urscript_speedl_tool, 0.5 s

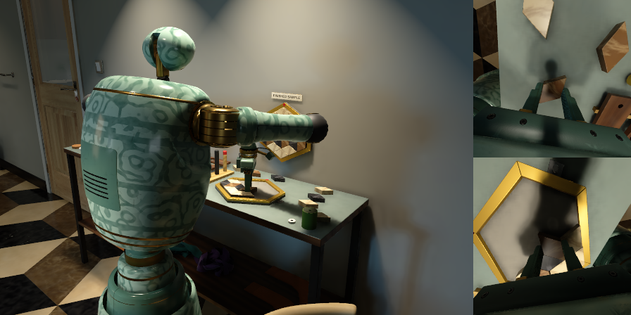R 46 505 1279, 0 100 -1, -16 -1 -99, 37. L -334 520 1574, 0 100 0, 66 0 75, 37. Base. Camera 1305, 0 29 96, 100 0 0

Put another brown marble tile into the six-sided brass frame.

speedl(in_tool([0.002, -0.001, -0.001, 0.00, 0.00, 0.00]), a=5) # right
rq_move(133) # right
speedl(in_tool([0.001, -0.002, -0.005, 0.00, 0.00, 0.02]), a=5) # left
rq_move(192) # left
set_base([0.000, 0.000, 0.000])
